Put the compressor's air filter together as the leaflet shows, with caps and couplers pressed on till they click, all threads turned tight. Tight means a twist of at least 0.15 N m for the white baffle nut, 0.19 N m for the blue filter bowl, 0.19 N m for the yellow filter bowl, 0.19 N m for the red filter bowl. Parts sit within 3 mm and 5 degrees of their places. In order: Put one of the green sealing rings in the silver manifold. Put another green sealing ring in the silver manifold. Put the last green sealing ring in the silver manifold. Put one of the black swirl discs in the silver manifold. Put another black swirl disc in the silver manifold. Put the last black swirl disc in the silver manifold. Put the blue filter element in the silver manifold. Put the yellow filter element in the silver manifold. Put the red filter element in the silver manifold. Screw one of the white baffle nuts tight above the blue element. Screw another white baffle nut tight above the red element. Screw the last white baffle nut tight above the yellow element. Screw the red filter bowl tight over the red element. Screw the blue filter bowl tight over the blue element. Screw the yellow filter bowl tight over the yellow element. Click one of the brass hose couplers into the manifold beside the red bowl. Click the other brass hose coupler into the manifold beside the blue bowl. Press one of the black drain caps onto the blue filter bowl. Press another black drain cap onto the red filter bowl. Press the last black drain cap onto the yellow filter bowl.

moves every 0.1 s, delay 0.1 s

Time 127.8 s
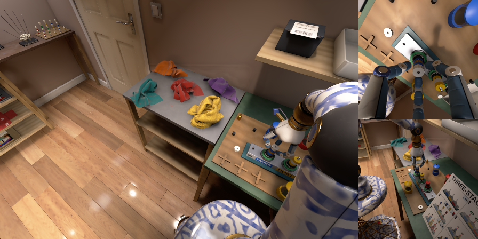C551 R595637325500600500599500483035t500475647i522513646m478513646e550538270

R500500500500443500500
R500500500500443501500
R501500500500444501500
R500500500500443500500
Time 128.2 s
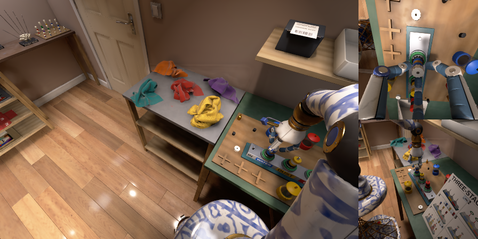C551 R595638325500600500577500564035t500475647i522513646m478513646e553537268

R500500500500443500500
R500500500500443500500e503500499
R500500500500444500500
R500500499500444500500
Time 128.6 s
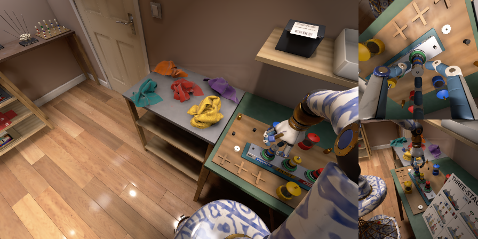C551 R595638325500600500501500600035t500475647i522513646m478513646e556537266

R501500499500443500500
R501500500500443500500
R500500501500443500500
R500500500500443500500
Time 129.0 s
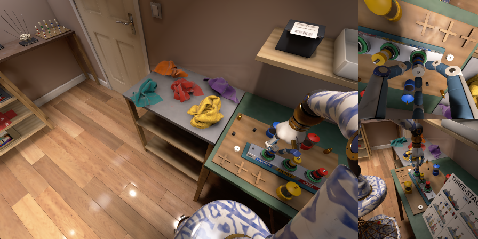C551 R596638325500600500424500566035t500475647i522513646m478513646e558536265

R500500500500443500500
R500500500500443500500
R501500500500443500500
R501500499500446501500
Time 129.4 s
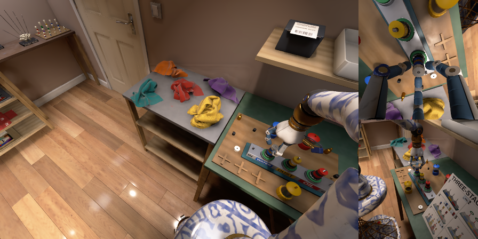C551 R596638325500600500401500485035t500475647i522513646m478513646e561536264

R500500499500455501500e501500499
R500500500501463500500
R500500500501467500500
R500500499500472500500e517500491
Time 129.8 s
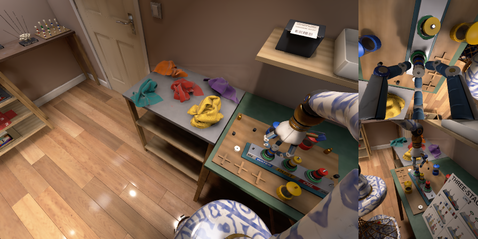C551 R596638325500600500431500427035t500475647i522513646m478513646e562536263

R499500500500478500500e531502484
R501499500501482501500e535504482
R500499500501483501500e536507482
R499499500501483501500e536510482
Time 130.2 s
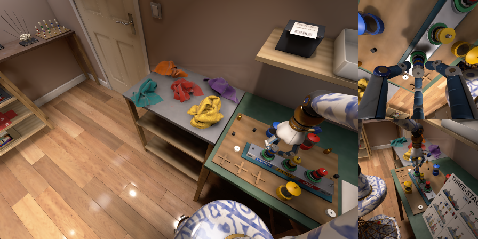C551 R596638324500600499459500409035t500475647i522513646m478513646e573538258

R499498501501482501500e537513483
R500498501501484500500t500503500i498499500m502498500e534514486
R500499501501491500500t500505500i496498500m504498500
Rt500505500m504498500
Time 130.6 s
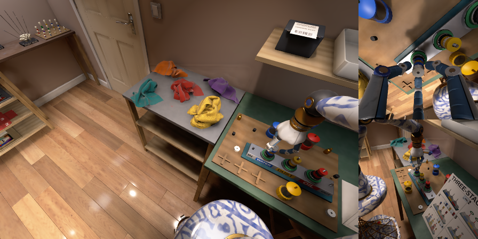C551 R596638324500600500482500402033t500476647i522512646m479512646e588543251

Rt500505500i496498500m504498500
Ri496498500m504498500
Rt500501500i499500500m501499500
Rt500508496i490494495m511494494
Rt500516492i480489488m520488488
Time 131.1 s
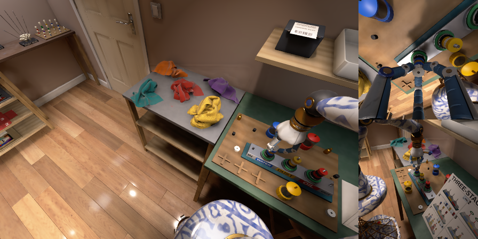C551 R596638325500600500483500401024t500481647i518510647m483510647e589543250

R500499500500505500500t500520489i475486484m525485483e504502498
R500499500500526500500e502501499
R500499500499547501500
R499499500499556501500i477488485
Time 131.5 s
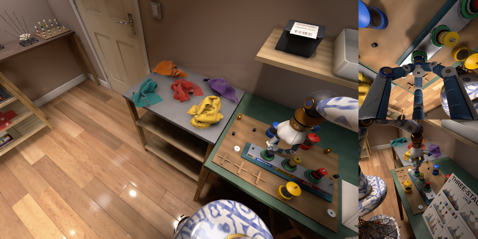C551 R596639325500600500457500409019t500484645i516508645m484510646e590544250

R499499500499557500500
R499499500499557500500i476489485m523485484
R499499501499557500500
R498499501499556501500
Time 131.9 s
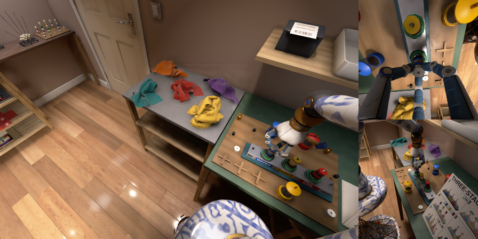C551 R596638324500600500403500474019t500484645i516508645m485510645e582540253

R498499501499557501500
R498499501499557500500
R498499501499557500500
R499499502499557500500
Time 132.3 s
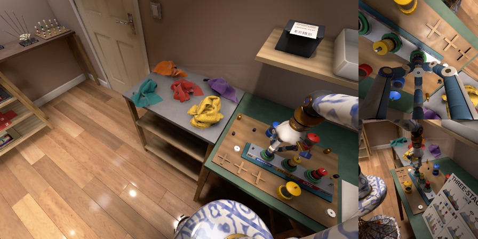C551 R596638324500600500418500557019t500483645i516508645m484509645e576538256

R499499502499557500500
R499499501500557500500i476491485
R499499501500556501500
R499499502500557501500
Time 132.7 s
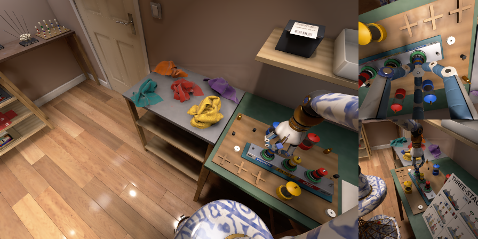C551 R596638324500600500490500599019t500483645i516508645m484509645e572537258

R499499501499557500500
R499499501499557500500
R499499501500557500500
R499499501500557500500e497500501
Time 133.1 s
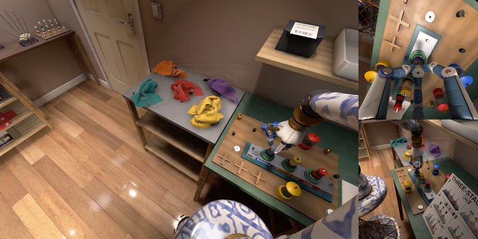C551 R596638325500600500569500572019t500483645i515509645m483509645e569537260

R499499501500557500500
R500499500500557500500
R499499500500557500500
R499499500499557500500
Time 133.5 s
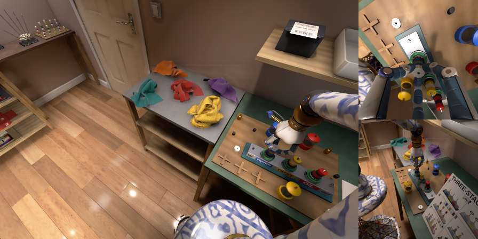C551 R596638325500600500600500494019t500484645i515509645m483509646e567536260

R499498500499557500500
R499498500500557500500
R499498499500557500500
R499498499500557500500t500516491i475490485m523483484
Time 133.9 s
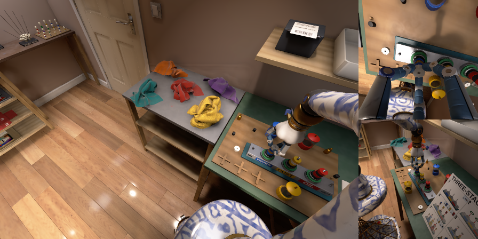C551 R595638325500600500560500420019t500484645i516509645m485511645e564536262

R499498499500555500500
R499498499499549500500
R499498500499544500500t500517491i473492485m521482485
R499499500499538500500i472494484m519481485e490500505
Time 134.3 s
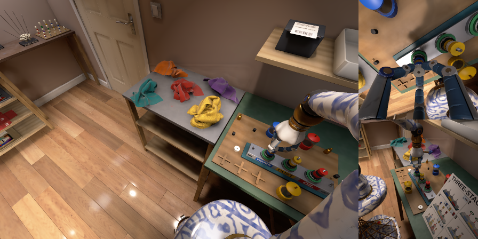C551 R595638325500600500486500401020t500484645i519506645m487512645e562536263

R499499499499528499500e478501512
R499499499499520499500i470495483m517478485e469503517
R500499499500518499500e467505520
R501498499500518499500i472494484m514477486e467508521
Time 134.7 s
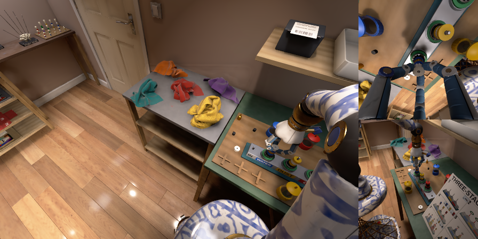C551 R595638325500600500449500414019t500483646i518508645m489513645e554537268

R501498499500518499500e467511522
R501498499500517500500e468514523
R501497500500513500500t500519490m513475486e477512518
hold
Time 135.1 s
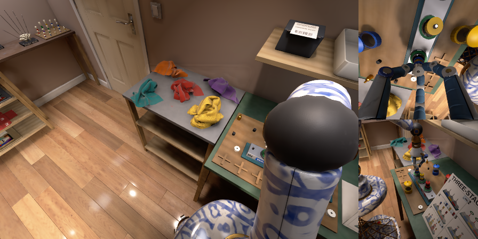C551 R595638325499600500429500429020t500482646i517508645m489513645e540542277

Rm512474485
hold
Rt501519490i474493485m513475485
Rt500509496i487496494m508488494
Rt500499500i499500500m500501500
Ri501501500m499500500
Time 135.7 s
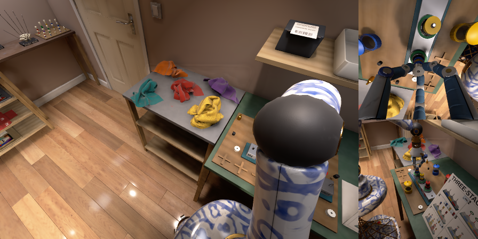C551 R595638325500600500428500431020t500482646i517508645m489513645e537543279

Rt500499500i501501500m498500500
Rt500498499i501501499m498499499
Rt500497499i502502499m497500499
Rt500497500i502502500
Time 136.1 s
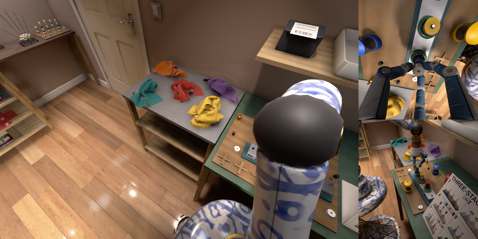C551 R595638325500600500427500431025t500479646i519509646m487515646e537543279

Ri501501500m497500500
Rt500498501m497500501
Ri501501501m496499501
Rm496499501
Rt500499500i501502501m496498501
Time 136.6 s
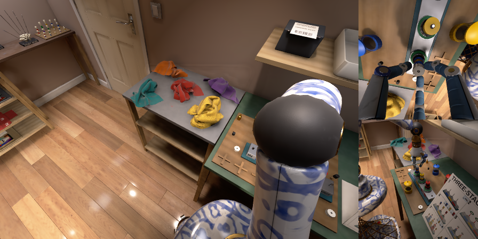C551 R595638325500600500427500432031t500476646i521511646m482515646e537543279

hold
R500496499t500499500
R501490498500498500500i501501500m499500500e497500498
R504486495500489500500t500498500i502501500m498501500e495500498
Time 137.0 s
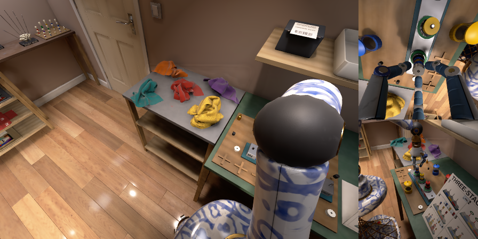C551 R595637325500600500427500432034t500475646i521512646m479513646e537543278

R509484491500477499500e501496493
R514487485499466500500
R518494480499457500500
R519498478500452500500
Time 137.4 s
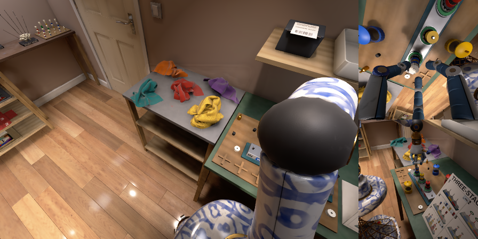C551 R599631320500600500453500412037t500473647i523513646m477514646e538541275

R519499477500450500500
R519500477499450500500
R519500478499450500500
R519500478500450500500
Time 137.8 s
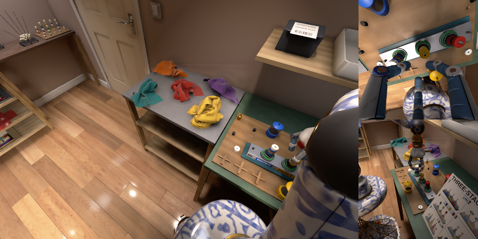C551 R607631311500600500525500403038t500473647i523513646m477514646e548536266

R519500477500450500500
R520500477499450500500
R520499478499450500500
R519499478500450500500
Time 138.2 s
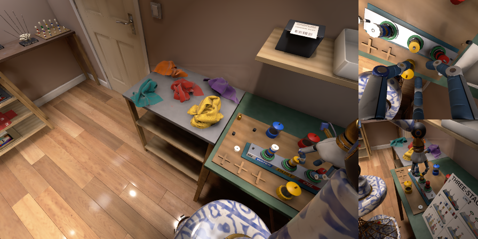C551 R616631301500600500585500448038t500473647i523513646m477514646e554535261

R519500477500450500500
R520500477499449500500
R520500478499449500500
R519503477500450500500
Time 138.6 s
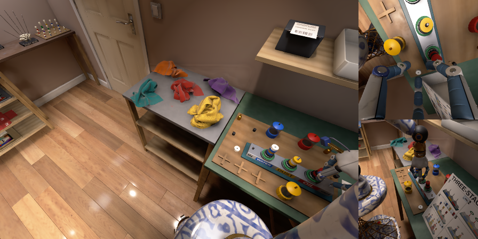C551 R625631291500600500598500521038t500473647i523513646m477514646e559534258

R519508477500450500500
R520520477499449500500
R519535478499450500500e523510514
R518543479500453500500e526512514
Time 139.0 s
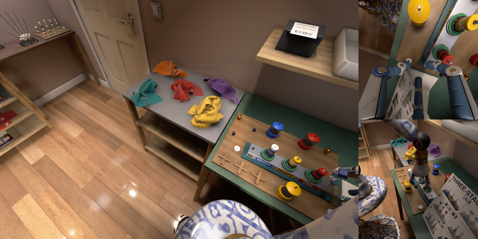C551 R633635281500600500556500583038t500473647i523513646m477514646e566535258

R516543480500457500500e529513510
R511534485500468500500
R507521492500481499500
R503509496500491499500
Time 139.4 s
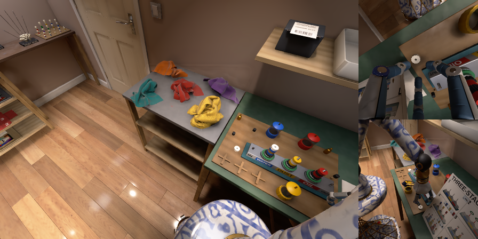C551 R640653273499600500497500600038t500473647i523513646m477514646e577541263

hold
hold
hold
hold
R498509500
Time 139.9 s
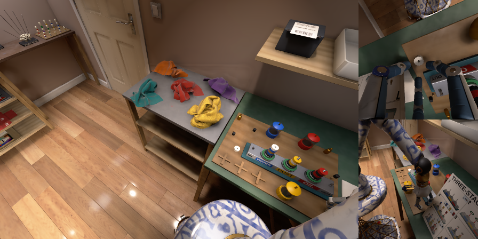C551 R641655272500600500489500599038t500473647i523513646m477514646e579542263

R496518499
R496519499
R497516498
R498510499
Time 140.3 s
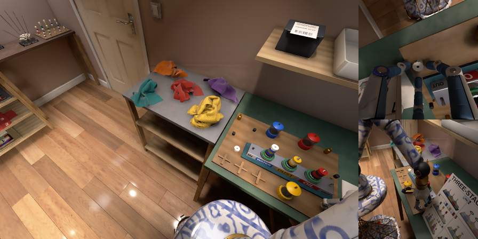C551 R640661272500600500489500599038t500473647i523513646m477514646e581543264

R499504500
hold
hold
Rt500503500i498499500m502499500
Rt500505500i496498500m504497500
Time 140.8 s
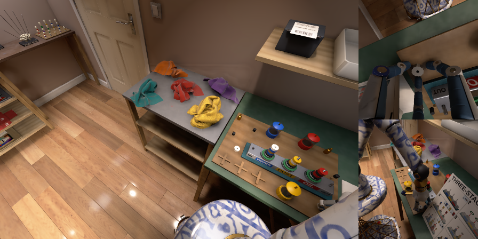C551 R639664271500600500489500599038t500473647i523513646m477514646e583544265

Rt500505500
Rt500505500i496498500m504497500
Rt500505500i496498500m504498500
Ri496498500m504498500
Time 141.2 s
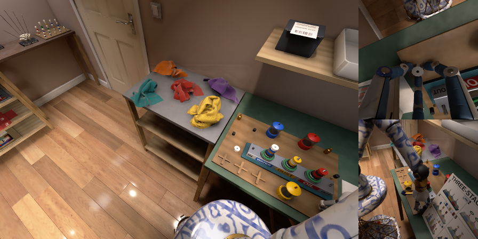C551 R639664271500600500489500599027t500479647i519511646m481511646e583544265

Rt500501499i498499499m502499499
Rt500505498i494496497m507496497
Rt500509496i489493494m512493494
Rt500510495i488493493m513492493
